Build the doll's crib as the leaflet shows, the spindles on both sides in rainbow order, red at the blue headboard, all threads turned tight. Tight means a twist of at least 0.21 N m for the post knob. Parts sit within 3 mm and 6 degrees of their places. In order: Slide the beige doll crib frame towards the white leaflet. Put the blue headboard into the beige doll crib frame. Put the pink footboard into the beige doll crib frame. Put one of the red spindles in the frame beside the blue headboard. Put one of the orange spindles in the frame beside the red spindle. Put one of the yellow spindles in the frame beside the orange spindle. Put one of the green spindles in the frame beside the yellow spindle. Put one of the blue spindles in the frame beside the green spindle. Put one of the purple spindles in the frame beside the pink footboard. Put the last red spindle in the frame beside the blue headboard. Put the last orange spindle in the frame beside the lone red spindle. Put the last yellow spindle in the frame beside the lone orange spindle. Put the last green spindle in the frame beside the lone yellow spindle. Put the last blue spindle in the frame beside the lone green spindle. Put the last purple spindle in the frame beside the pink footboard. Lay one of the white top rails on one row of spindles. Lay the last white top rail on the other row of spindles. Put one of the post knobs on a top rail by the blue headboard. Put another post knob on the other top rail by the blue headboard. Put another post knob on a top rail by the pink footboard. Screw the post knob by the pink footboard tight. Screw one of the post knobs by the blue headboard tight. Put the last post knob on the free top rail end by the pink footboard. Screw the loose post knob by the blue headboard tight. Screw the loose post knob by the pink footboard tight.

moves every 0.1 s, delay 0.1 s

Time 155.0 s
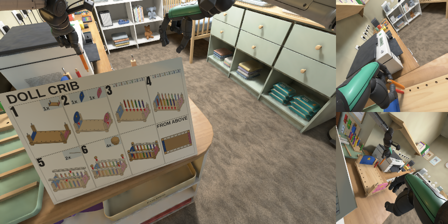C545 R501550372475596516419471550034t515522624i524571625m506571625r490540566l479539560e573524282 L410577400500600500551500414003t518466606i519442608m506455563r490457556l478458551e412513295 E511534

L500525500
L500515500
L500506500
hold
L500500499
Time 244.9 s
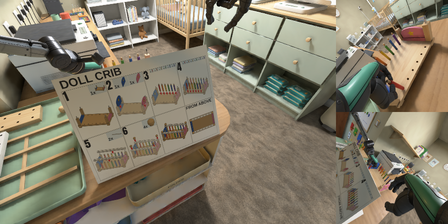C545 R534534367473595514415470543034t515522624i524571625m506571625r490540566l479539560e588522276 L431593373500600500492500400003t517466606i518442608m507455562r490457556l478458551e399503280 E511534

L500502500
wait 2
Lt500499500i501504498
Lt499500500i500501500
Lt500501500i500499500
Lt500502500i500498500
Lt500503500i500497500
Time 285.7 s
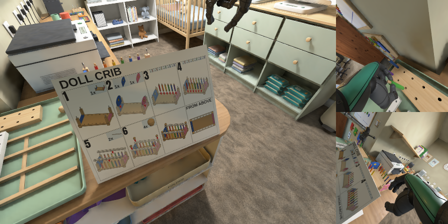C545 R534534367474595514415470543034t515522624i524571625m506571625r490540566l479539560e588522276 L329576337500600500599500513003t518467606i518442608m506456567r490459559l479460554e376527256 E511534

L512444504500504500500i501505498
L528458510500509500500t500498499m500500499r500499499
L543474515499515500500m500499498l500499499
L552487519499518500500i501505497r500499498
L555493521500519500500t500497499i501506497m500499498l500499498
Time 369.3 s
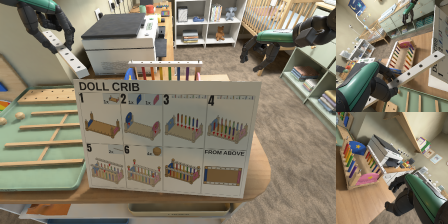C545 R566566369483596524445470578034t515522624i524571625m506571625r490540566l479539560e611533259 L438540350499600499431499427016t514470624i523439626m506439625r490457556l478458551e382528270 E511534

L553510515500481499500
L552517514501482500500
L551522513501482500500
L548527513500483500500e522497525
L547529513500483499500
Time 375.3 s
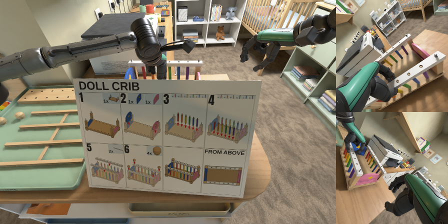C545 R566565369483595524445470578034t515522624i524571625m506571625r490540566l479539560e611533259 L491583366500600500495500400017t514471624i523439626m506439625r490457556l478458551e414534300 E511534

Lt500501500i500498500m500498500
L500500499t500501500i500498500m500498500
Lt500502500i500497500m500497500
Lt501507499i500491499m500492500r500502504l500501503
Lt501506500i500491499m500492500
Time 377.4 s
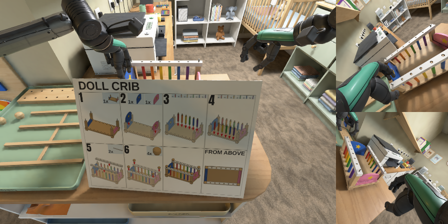C545 R566566369483595524445470578034t515522624i524571625m506571625r490540566l479539560e611533259 L452570362500600500499500400036t515479624i524428625m506428625r490460566l479461560e390532282 E511534

L443499493500498500500
L443502493500497501500
L443503494
L443505494500498500500
L443505494500498500500
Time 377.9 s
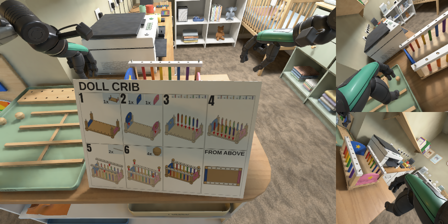C545 R566566369483595524445470578034t515522624i524571625m506571625r490540566l479539560e611533259 L427572359500600500503500400036t515479624i524428625m506428625r490460566l479461560e379534265 E511534

L443506493500497500500
L443507493
L443508493500498501500
L443508494500498501500
L444509494500497500500
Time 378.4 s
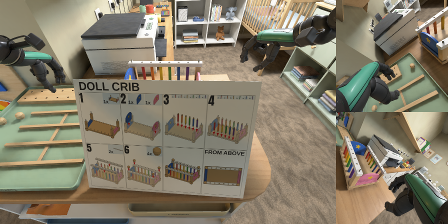C545 R566566369483595524445470578034t515522624i524571625m506571625r490540566l479539560e611533259 L399575356500600500506500400036t515479624i524428625m506428625r490460566l479461560e374535251 E511534

L444510493e495503483
L444511493500498501500e496504486
L444510493500498501500e497503490
L444509493500497500500e499501493
L444510493500497500500e499501496
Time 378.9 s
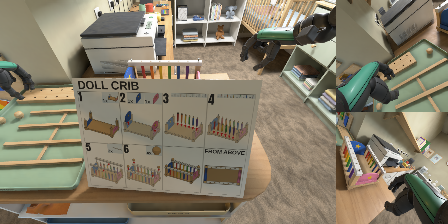C545 R566565369483595524445470578034t515522624i524571625m506571625r490540566l479539560e611532259 L368581352500600500511500401036t515479624i524428625m506428625r490460566l479461560e373535244 E511534

L443511493e500501500
L444510493500498501500e501500503
L444510493500498501500e501500507
L446511493500497501500e502501512
L448512494
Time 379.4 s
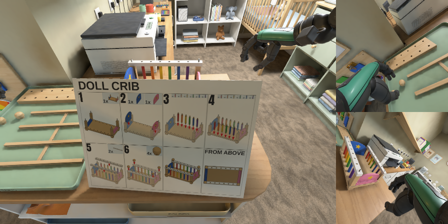C545 R566565369483595524445470578034t515522624i524571625m506571625r490540566l479539560e611533259 L343585349500600500513500401036t515479624i524428625m506428625r490460566l479461560e373536247 E511534

L457516495500498501500
L471520496
L485521498
L494517499
L498510500
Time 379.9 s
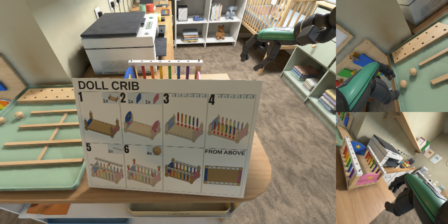C545 R566565369483596524445470578034t515522624i524571625m506571625r490540566l479539560e611532259 L329594348500600500515500401036t515479624i524428625m506428625r490460566l479461560e375536253 E511534

L500505499
hold
hold
hold
L505509504500506500500
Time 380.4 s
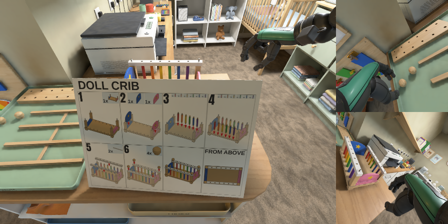C545 R566565369483595524445470578034t515522624i524571625m506571625r490540566l479539560e611532259 L329596347500600500515500401036t515479624i524428625m506428625r490460566l479461560e375536253 E511534

L510519507500511500500
L510526507500511501500
L506525504500507501500
L503520502500504500500
L501514500500502500500
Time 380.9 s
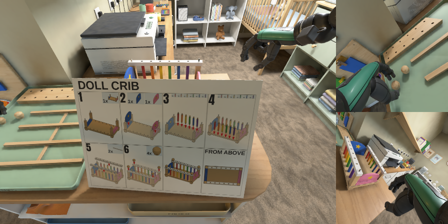C545 R566565369483596524445470578034t515522624i524571625m506571625r490540566l479539560e611532259 L333607350500600500501500400036t515479624i524428625m506428625r490460566l479461560e377539259 E511534

L500507500
hold
hold
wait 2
Lt500497500i500502500m500503500
Lt500495500i500504500m500505500
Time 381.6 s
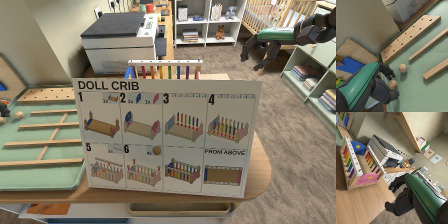C545 R566565369483596524445470578034t515522624i524571625m506571625r490540566l479539560e611532259 L333609350499600500500500400033t515477624i524429625m506430625r490460566l479461560e377539260 E511534

Lt500495500i500504500
Lt500496500i500504500m500505500
Lt500496500i500504500m500505500
Lt500496500i500504500m501500500
Lt500501500i500504500m500499500
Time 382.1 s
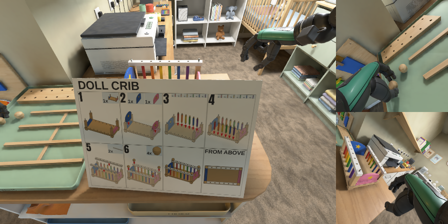C545 R566565369483596524445470578034t515522624i524571625m506571625r490540566l479539560e611532259 L333609350499600500500500400023t515473625i524435625m506434626r490460566l479461560e377539260 E511534

Li500504500
Li500504500
Li500504500
Li500505500
Li500505500
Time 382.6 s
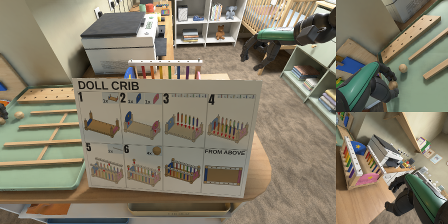C545 R566565369483596524445470578034t515522624i524571625m506571625r490540566l479539560e611532259 L333609350499600500500500400022t515474624i524442625m506433626r490460566l479461560e377539260 E511534

Li500505500
Li500505500
Lt500498500i499503500m500501500
Lt501491498i499503498m500505498r500500499l500499499
Lt501486497i498504498m500508498r500500497l501500497
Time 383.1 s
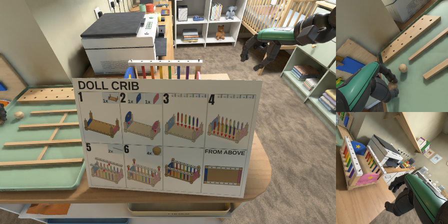C545 R566565369483596524445470578034t515522624i524571625m506571625r490540566l479539560e611532259 L333609350499600500500500400013t516470624i523449624m506435625r490460565l479461559e377539260 E511534

Lt500492498i499502499m500505498l501500497
Lt499497499m500503499r500500497l501500497
Lt500498500i500501500m500501500r500500497l500500497
Lt500497500i500502500m500502500r500500497
Lt500502502i501499501m500502501r500500504l500500504
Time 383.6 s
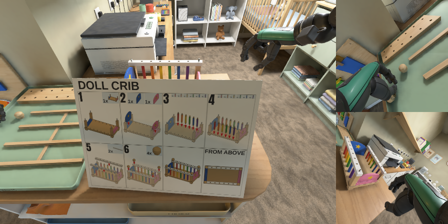C545 R566565369483596524445470578034t515522624i524571625m506571625r490540566l479539560e611532259 L333609350499600500500500400002t515462623i523451624m506441624r491460561l479461555e377539260 E511534

Lt500501502i501499501m500502501l500500505
Lt500499501m500502501
Lt500496501m500504501
Lt500495500m500504500
Lt500495500m500505500
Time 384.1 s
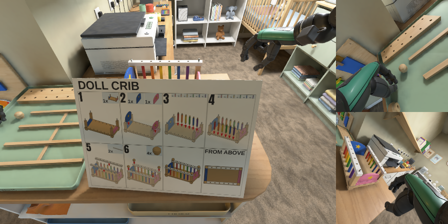C545 R566565369483596524445470578034t515522624i524571625m506571625r490540566l479539560e611532259 L333609350499600500500500400000t515460625i524449625m506445625r491460566l479461560e377539260 E511534

Lt500498499m500501500
Lt501492497i499504498m500503498r500500499l500500499
Lt501486495i498507498m500505497r500500497l500500497
Lt502483494i498509497m500507497l501500497
Lt501493498i499504499m500502500r500500497l501499497
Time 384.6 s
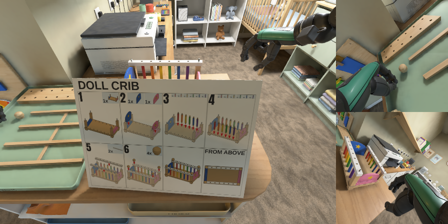C545 R566565369483596524445470578034t515522624i524571625m506571625r490540566l479539560e611532259 L333609350499600500500500400000t515456624i524450626m506448624r491460563l479461557e377539260 E511534

Lt500498499i499502499m500500501r500500497l501499498
Lt500498499l500500498
Lm500501499r499499498l500499498
L500498500m500500499r499499499l500499499
L500492500t500503500i500496500m500495500r500499501l500500501
L500485500t500514501i502485502m500486501r500499503
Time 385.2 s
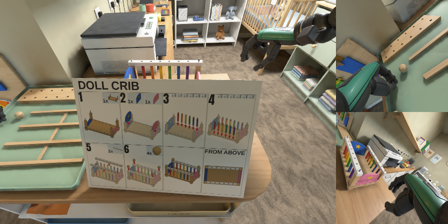C545 R566565369483596524445470578034t515522624i524571625m506571625r490540566l479539560e611532259 L333608350499600500500500400000t515457624i524449625m506447624r490459560l479459554e377539260 E511534

L502480500t500521501i502478501m500482501r500500504l500500502
L504479501500501500500t500518500i499484499m500485500r500499503l500500502
L515483507500505499500i499491499r500500502
L524489513500508499500i499497499r500500502l500500502
L528496515500509500500
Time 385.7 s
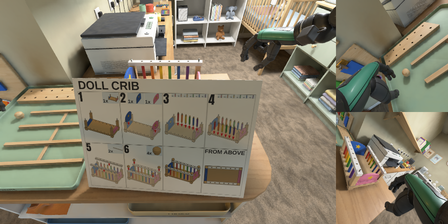C545 R566565369483595524445470578034t515522624i524571625m506571625r490540566l479539560e611532259 L337599352500600500496500400036t515479624i524428626m506427625r490459564l478460557e376537258 E511534

L523498512500508500500r500501501
L517499508500506500500r500501501l500501501
L510499504
L505500502500501500500
Ll501500501
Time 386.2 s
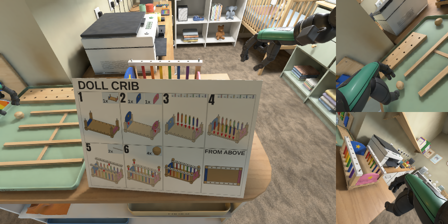C545 R566565369483596524445470578034t515522624i524571625m506571625r490540566l479539560e611532259 L346599356500600500486500401038t515480624i524427625m506427625r490460566l478461559e377537260 E511534

hold
L500499500
hold
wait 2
L499511500
L499522501
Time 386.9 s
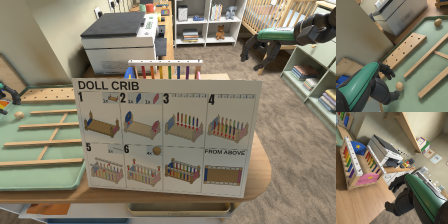C545 R566565369483595524445470578034t515522624i524571625m506571625r490540566l479539560e611532259 L346600357500600500486500401038t515480624i524427625m506427625r490460566l479461560e377538260 E511534

L499528501
L500524501500501500500
L500517500
L500510500
L500506500
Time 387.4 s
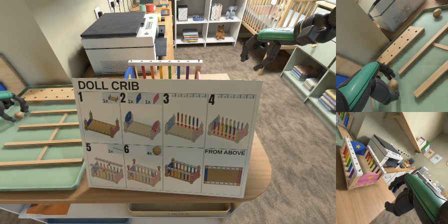C546 R566565369483596524445470578034t515522624i524571625m506571625r490540566l479539560e611532259 L346610357500600500485500401038t515480624i524427625m506427625r490460566l479461560e379540264 E511534

L500505500
L500505500
L500504500
hold
hold
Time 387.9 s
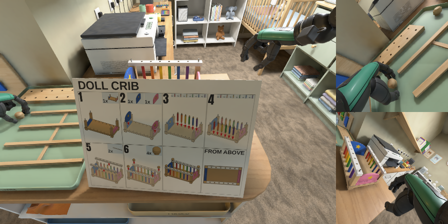C545 R566565369483595524445470578034t515522624i524571625m506571625r490540566l479539560e610533259 L345612357500600500485500401038t514480624i524427625m506427625r490460566l479461560e379541265 E511534

Lt501500501
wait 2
L500500500
L500496500
L500494500
L500493499
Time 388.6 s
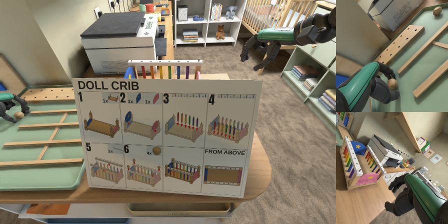C546 R566565369483596524445470578034t515522624i524571625m506571625r490540566l479539560e611532259 L346610357500600500485500401038t515480625i524427625m506427625r490460566l479461560e379540264 E511534

hold
hold
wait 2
Lt500494499i500504500m500504500
hold
Lt500494500i500504500m500505500
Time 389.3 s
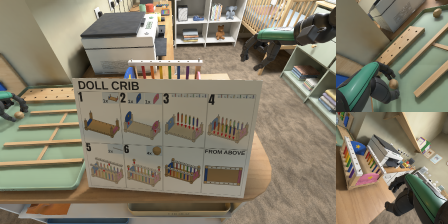C545 R566565369483595524445470578034t515522624i524571625m506571625r490540566l479539560e611532259 L345609357500600500485500401031t515476624i524430625m506430625r490460566l479461560e379540263 E511534

Li500504500m500505500
Lt500497500i500504500m500504500
Lt500496500i500504500m500505500
Lt499500500i500504500m500499500
Li500505500
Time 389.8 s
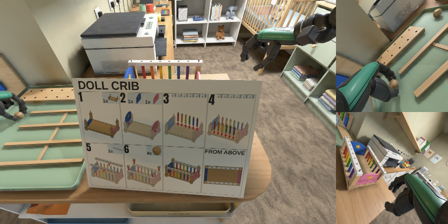C545 R566565369483595524445470578034t515522624i524571625m506571625r490540566l479539560e611532259 L345609357500600500485500401023t515473625i524435625m506434626r490460566l479461560e379540263 E511534

Lt500495499i500501500m500503499
Lt501487497i499503499m500507498r500500497l500500498
hold
Lt501488497i499503499r500500497l501500497
Lt501488497i499504499m499507498r500500497
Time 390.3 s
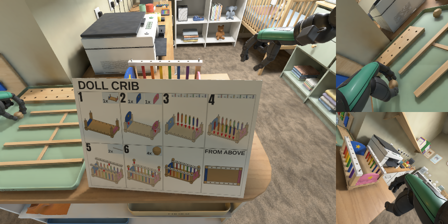C545 R566565369483596524445470578034t515522624i524571625m506571625r490540566l479539560e611532259 L345609357500600500485500401021t515471624i523437625m507434625r490460563l479461557e379540263 E511534

Lr500500497l501500498
Lr500500497l500500498
Lr500500497l500500498
hold
L500498500r500499497l500499498
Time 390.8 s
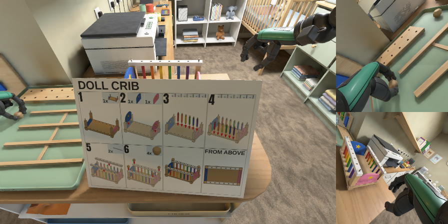C545 R566565369483595524445470578034t515522624i524571625m506571625r490540566l479539560e611532259 L345609357500600500485500401020t515471624i523437625m506434626r491460559l479460554e379540263 E511534

L500491500
L501481500
L503465501r499499499l500499498
L509454504
L524457510500499499500i500504498m500508497r499499499
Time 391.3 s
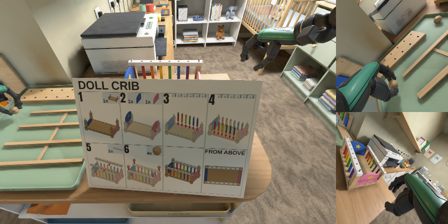C545 R566565369483595524445470578034t515522624i524571625m506571625r490540566l479539560e611532259 L348595358500600500485500401020t515471624i523437625m506434626r490459557l478459551e377537260 E511534

L540469517500498499500r500498499
L550479522t501486496i499505498m500509497
L553484524500498500500t501484495
L554486524i499505499m500510497
L554487523500498499500m500510496e505494515
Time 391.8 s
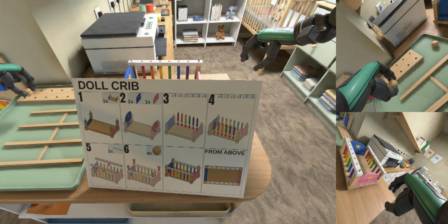C546 R566565369483596524445470578034t515522624i524571625m506571625r490540566l479539560e611532259 L370586368500600500489500401020t516470624i523437625m506434626r490457556l478459551e378536261 E511534

L554487523500498499500i499506498e508493517
L554485523t500490497i500504499m500508497e510494519
L554487523500498500500
L554487523
L553487523500498500500i499503499
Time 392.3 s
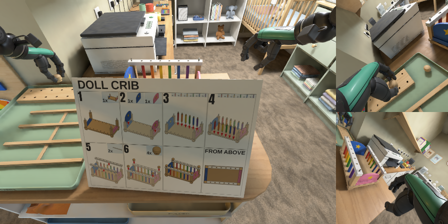C546 R566565369483596524445470578034t515522624i524571625m506571625r490540566l479539560e611532259 L399579380500600500492500400020t516471624i524438625m506434625r490457556l478459551e383533272 E511534

L554487523
L554486523500498500500
L554486523501498500500
L553486522501498500500
L553487522500498500500
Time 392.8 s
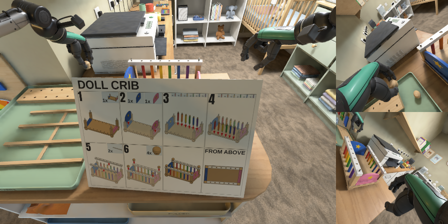C546 R566565369483596524445470578034t515522624i524571625m506571625r490540566l479539560e611532259 L426572392500600500496500400020t516471624i524437625m506434625r490457556l478459551e395530286 E511534

L554487522500498500500e537490528
L554486523501498500500e541489527
L552486522501498500500t499488497e544490525
L549489520500498500500t500486496i499504499m500509496
L541496516t500485495i499505498m500510496
